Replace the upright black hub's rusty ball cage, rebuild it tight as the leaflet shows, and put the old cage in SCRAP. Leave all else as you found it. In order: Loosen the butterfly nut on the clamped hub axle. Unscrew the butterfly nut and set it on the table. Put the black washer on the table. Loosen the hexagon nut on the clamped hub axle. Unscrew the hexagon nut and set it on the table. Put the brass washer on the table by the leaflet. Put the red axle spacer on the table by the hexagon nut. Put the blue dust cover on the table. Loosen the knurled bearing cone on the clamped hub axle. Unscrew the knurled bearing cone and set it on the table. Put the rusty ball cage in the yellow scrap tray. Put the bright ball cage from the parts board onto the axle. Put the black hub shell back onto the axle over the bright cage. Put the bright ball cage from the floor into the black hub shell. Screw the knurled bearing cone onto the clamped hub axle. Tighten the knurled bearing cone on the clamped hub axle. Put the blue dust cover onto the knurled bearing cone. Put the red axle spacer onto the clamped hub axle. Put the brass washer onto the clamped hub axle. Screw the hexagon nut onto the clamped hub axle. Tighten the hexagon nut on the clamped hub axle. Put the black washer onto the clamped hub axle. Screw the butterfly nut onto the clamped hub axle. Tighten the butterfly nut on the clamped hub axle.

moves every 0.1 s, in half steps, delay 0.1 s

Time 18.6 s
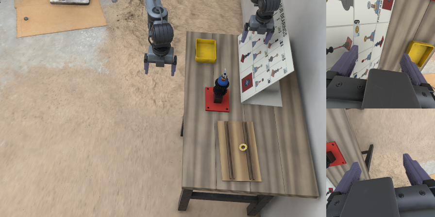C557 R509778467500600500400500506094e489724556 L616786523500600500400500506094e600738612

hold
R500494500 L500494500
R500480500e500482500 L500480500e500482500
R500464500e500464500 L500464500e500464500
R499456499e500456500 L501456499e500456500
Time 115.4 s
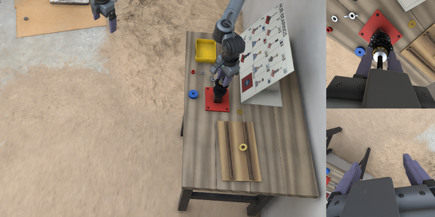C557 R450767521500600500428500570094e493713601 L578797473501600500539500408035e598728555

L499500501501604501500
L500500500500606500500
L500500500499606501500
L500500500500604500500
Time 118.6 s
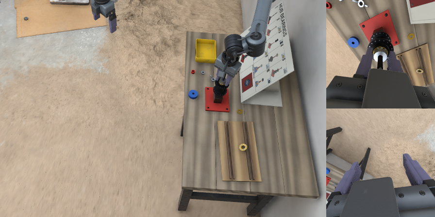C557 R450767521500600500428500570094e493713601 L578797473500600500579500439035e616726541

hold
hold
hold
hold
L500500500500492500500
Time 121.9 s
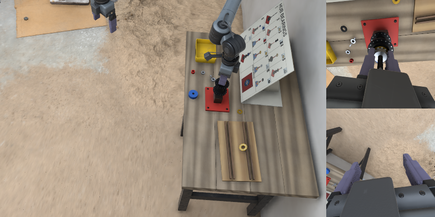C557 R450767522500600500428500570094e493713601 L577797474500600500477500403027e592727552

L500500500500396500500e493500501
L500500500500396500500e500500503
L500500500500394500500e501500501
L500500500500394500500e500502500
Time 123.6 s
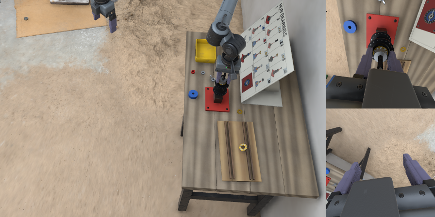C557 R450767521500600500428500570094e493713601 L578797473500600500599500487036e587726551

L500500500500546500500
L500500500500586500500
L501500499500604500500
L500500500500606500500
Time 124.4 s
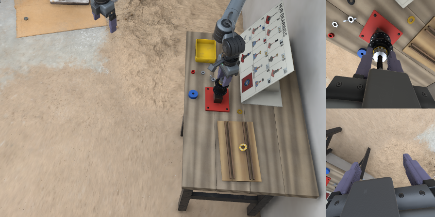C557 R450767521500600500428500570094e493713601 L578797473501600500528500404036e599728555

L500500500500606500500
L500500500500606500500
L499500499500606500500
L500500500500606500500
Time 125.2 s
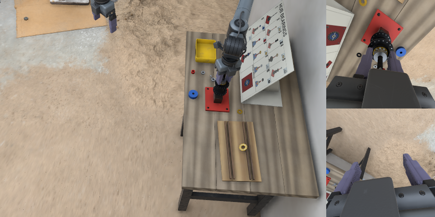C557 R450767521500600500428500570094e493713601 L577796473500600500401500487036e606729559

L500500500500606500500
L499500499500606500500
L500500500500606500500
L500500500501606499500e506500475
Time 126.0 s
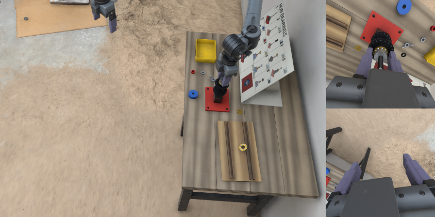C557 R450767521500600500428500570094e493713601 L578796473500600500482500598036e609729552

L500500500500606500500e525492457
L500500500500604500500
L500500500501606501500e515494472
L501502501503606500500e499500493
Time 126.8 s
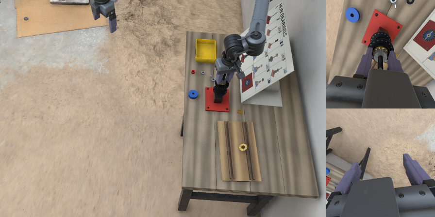C557 R450767521500600500428500570094e493713601 L578797474500600500600500509036e614727542

hold
L500500500500500500465
hold
hold
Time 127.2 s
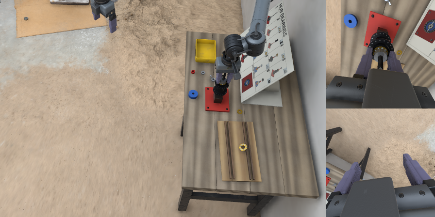C557 R450767521500600500428500570094e493713601 L578797473500600500600500505036e615727542

hold
hold
hold
L500500500500492500500
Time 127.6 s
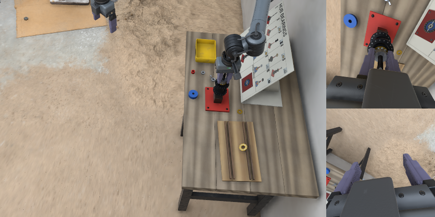C557 R450767521500600500428500570094e493713601 L578797473500600500600500505027e615727542

L500500500500454500500e481506526
L500500500499414501500
L500500500499396501500
L500500500501392501500
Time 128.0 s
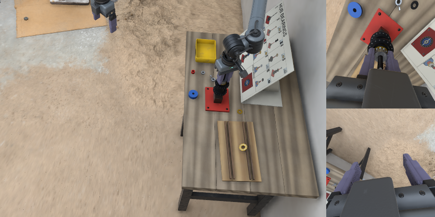C557 R450767522500600500428500570094e493713601 L578797473500600499588500547027e612727547

L500500500501392501500
L500500500500392500500
L499500499500392500500
L499500499499394501500
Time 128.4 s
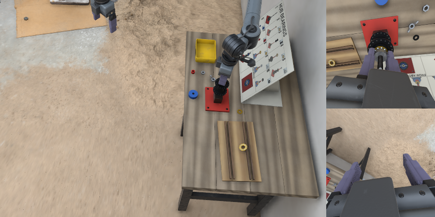C557 R450767522500600500428500570094e493713601 L578797474501600500526500596027e608728553

L499500499499394501500
L499500499500394500500
L499500499500394500500
L499500499499394501500
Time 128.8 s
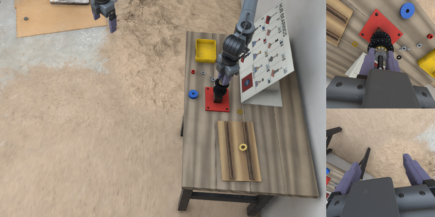C557 R450767522500600500428500570094e493713601 L578796474500600500448500586027e606729557

L499500499499394501500
L499500499500394500500
L499500499500394500500
L499500499500394500500
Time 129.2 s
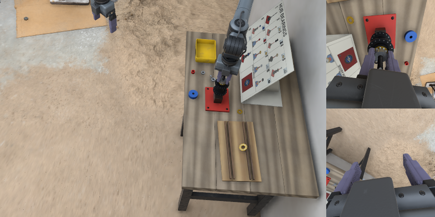C557 R450767522500600500428500570094e493713601 L578796474500600500402500521027e605729559

L499500499500394500500
L500500497500394500500
L500500497500394500500
L500500497499394499500
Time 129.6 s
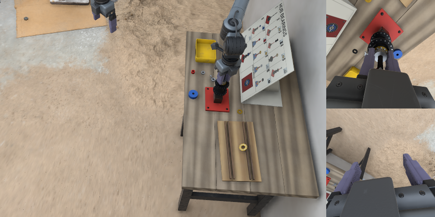C557 R450767522500600500428500570094e493713601 L578796474500600500417500444027e602729558

L500500497500392500500
L500500497500392500500
L501500499500394500500
L501500499500394500500
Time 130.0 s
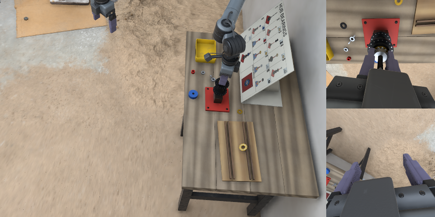C557 R450767522500600500428500570094e493713601 L577796474500600500484500401027e598728555

L501500499500394500500
L500500500500394500500e461494485
L500500500500394500500e478496491
L500500500500394500500e494498497
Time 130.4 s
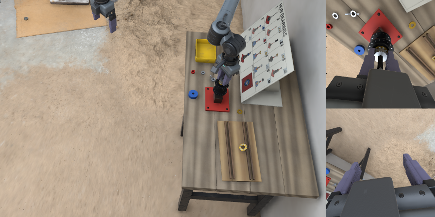C557 R450767521500600500428500570094e493713601 L577796474500600500561500421027e590727552

L500500500500394500500e494498497
L500500500500400500500e496498498
L500496500500438500500
L500492500500480500500e516502499
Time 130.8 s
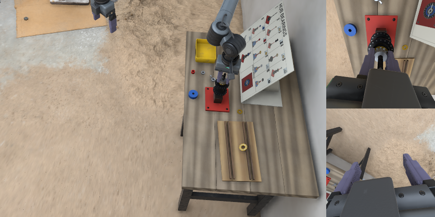C557 R450767521500600500428500570094e493713601 L578796474500600500599500485027e589727551

Le517504498
L500498500500500500500
hold
hold
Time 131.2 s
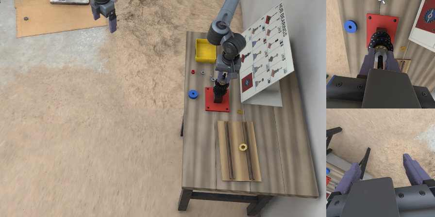C557 R450767521500600500428500570094e493713601 L577795473500600500599500487027e591727551

L501490499
L501476499500504500500e546504490
L500458497500520500500e583506486
L501444499500534500500e597502483
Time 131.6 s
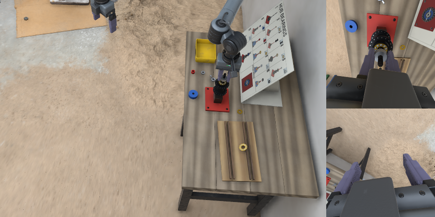C557 R450767522500600500428500570094e493713601 L577792473500600500599500484027e595728550

L500442500500540500500e583498483
L498448504500540500500e564494487
L499460520500542500500e555496500
L502472540501548501500e549498520
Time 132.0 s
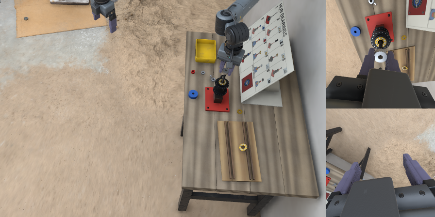C557 R450767521500600500428500570094e493713601 L577780474501600499589499455027e613727546

L502488567501564501500
L501502586500578500500
L501518592500586500500
L501532586500588500500
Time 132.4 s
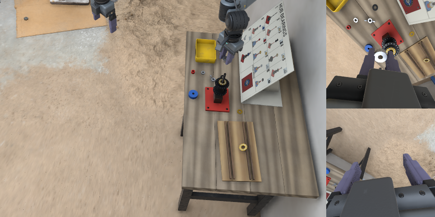C557 R450767522500600500428500570094e493713601 L578779492500600500548500412027e625727561

L499546575500586500500
L499558566500586500500
L501568557500586500500
L503576547500586500500
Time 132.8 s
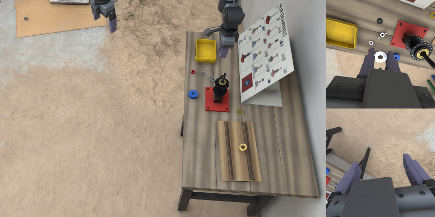C557 R450767522500600500428500570094e493713601 L578790506500600500493500400027e621725577

L502586537500588500500e466486554
L500590530500586500500e496490525
L502590523500582500500e511498498
L501590516500576500500e512506481
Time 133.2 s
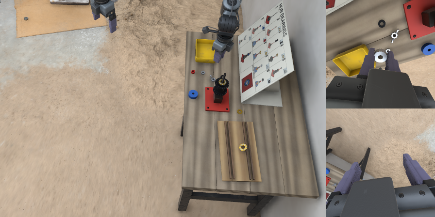C557 R450767521500600500428500570094e493713601 L578809514501600500433501425027e615723589

L497582508500564503500e512510469
L500570506500548503500e512510466
L503556503500528500500e502508470
L500542500500510500500
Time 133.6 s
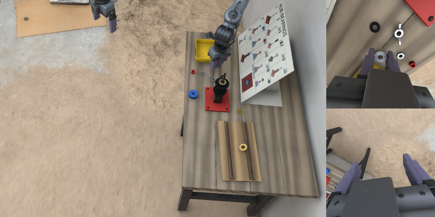C557 R450767521500600500428500570094e493713601 L578826516500600500408500461027e618724583

L499530499500502500500
L501520499
hold
hold
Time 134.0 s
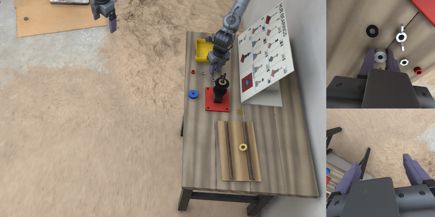C557 R450767521500600500428500570094e493713601 L578832515500600500407500463027e616725580

hold
L500502500500500500513
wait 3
L500500500
hold
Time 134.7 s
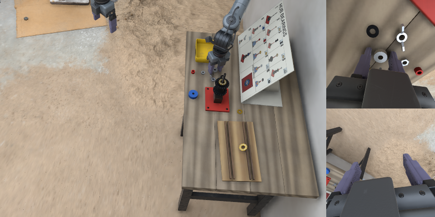C557 R450767521500600500428500570094e493713601 L578832516500600500407500463040e616726579

L500488500
L500470500
L500446500500500500517
L502420496
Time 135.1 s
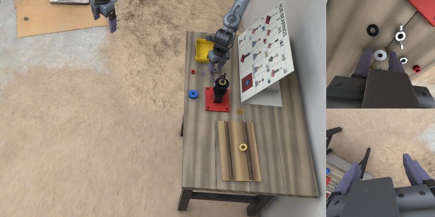C557 R450767521500600500428500570094e493713601 L578827516500600500407500463040e618724583

L499402487500502500500
L499396479
L501398469500502500500
L500402459501504499500
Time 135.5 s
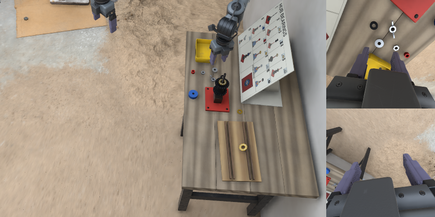C557 R450767521500600500428500570094e493713601 L578806512500600500407499464057e620722587

L499412443
L500422426500502500500
L499438414500502500500
L497456404500502500500
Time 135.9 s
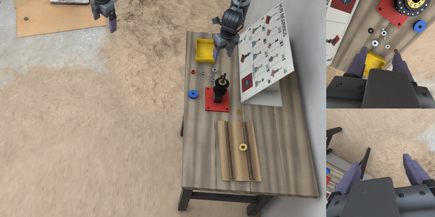C557 R450767521500600500428500570094e493713601 L578789501500600500406500466057e616725583

L499470400500502500500
L499484405500502500500
L498500425499502499500
L499512452499502499500
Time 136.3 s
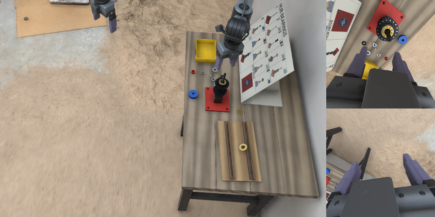C557 R450767521500600500428500570094e493713601 L578783480499600500406500467057e606728566

L501532477
L502554493
L500562500500502500500
L500556500
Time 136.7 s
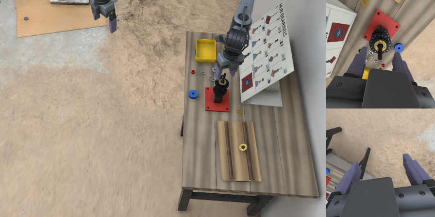C557 R450767521500600500428500570094e493713601 L578791474500600500405500468057e605729559

L500544500
L500530500
L500516500
L500506500
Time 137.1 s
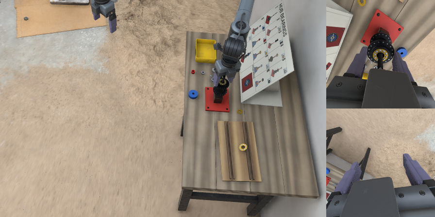C557 R450767522500600500428500570094e493713601 L578799474500600500405500469057e605729558

hold
hold
L499500501500500500460
L500500500500500500460
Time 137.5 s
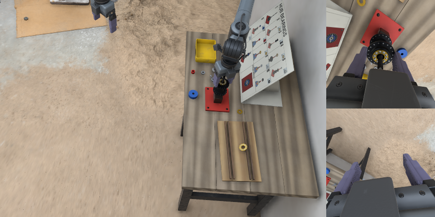C557 R450767521500600500428500570094e493713601 L578800474500600500405500469057e605729558

L500500500500500500460
L500498500500500500460
L500498500500500500460
hold
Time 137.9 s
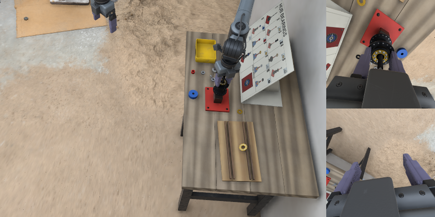C557 R450767522500600500428500570094e493713601 L578800474500600500405500469041e605729558

hold
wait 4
L500482500
L500462500
L500436500
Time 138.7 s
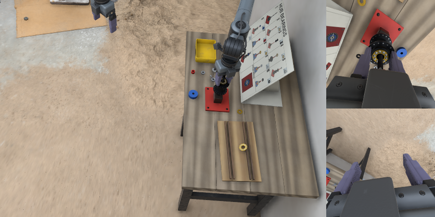C557 R450767522500600500428500570094e493713601 L578798474500600500405500469041e605729559

L500414500
L500402497
L500402497
L500410500
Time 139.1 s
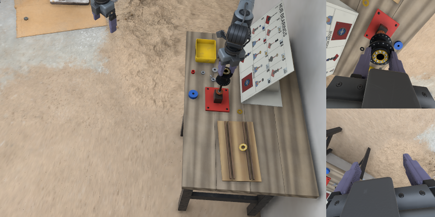C557 R450767522500600500428500570094e493713601 L578779474500600500405500469041e605729560

L497422503e487500495
L488444514
L475466529
L459492552
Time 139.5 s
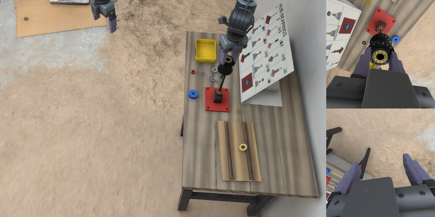C557 R450767521500600500428500570094e493713601 L576764476500600500405500469041e603729559

L447514566
L447540566
L453558558
L462574547
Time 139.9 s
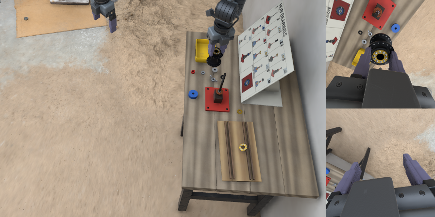C557 R450767522500600500428500570094e493713601 L564771491500600500405500469041e609728568

L471586536
L478592526
L482594519
L488594514
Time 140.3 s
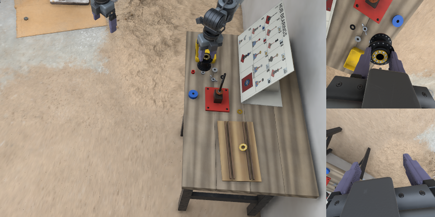C557 R450767522500600500428500570094e493713601 L559788497500600500405500469041e612728569

L493592510
L494582505
L497570503
L500556500
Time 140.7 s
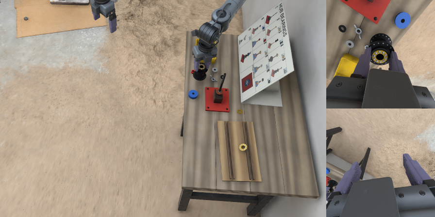C557 R450767522500600500428500570094e493713601 L557808499500600500405500469041e612728567

L501544501
L500530500
L500518500
L500508500
